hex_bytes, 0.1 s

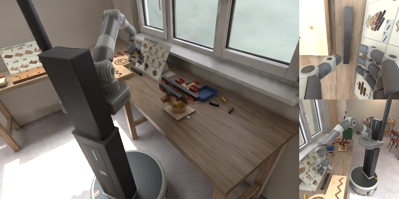R -194 645 1498, 4 100 1, 84 -4 53, 37, tips 0 -31 176, 30 29 178, 0 29 178, -30 29 178. Base. Camera 754, -7 58 81, 99 11 0

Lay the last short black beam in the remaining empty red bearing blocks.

8BF7E487D800800800C1D800800800800800800800800800800800800800800800
